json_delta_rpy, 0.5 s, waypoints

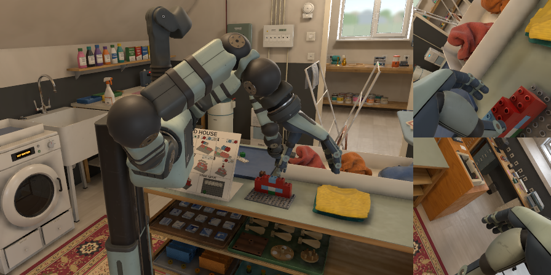R 435 -357 441, 0 0 -100, 100 0 0, 81, tips 13 -10 103, 18 89 104, 3 90 105, -11 90 102. L 464 329 115, -1 -1 -100, -39 -92 2, 45, tips 13 -10 104, 20 -67 105, 5 -68 105, -8 -34 54. Base. Camera 311 -975 701, -12 94 -31, 99 12 -2

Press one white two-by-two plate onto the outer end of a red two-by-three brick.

{"right": {"position": {"x": 0.6, "y": 0.6, "z": -0.1}, "rotation": {"roll": -0.1, "pitch": 0.0, "yaw": 0.0}}, "left": {"position": {"x": 0.5, "y": -0.5, "z": 1.6}, "rotation": {"roll": 0.3, "pitch": -0.1, "yaw": 0.4}, "grip": 0.59, "thumb": {"thumb_x": -0.5, "thumb_y": 8.0, "thumb_z": 1.0}, "index": {"index_x": -3.0, "index_y": -10.6, "index_z": 1.0}, "middle": {"middle_x": -0.6, "middle_y": 16.6, "middle_z": -10.0}, "ring": {"ring_x": 0.0, "ring_y": -0.2, "ring_z": 1.4}}, "base": {"forward": 0.7, "left": -0.2, "turn_left": 0.0}}
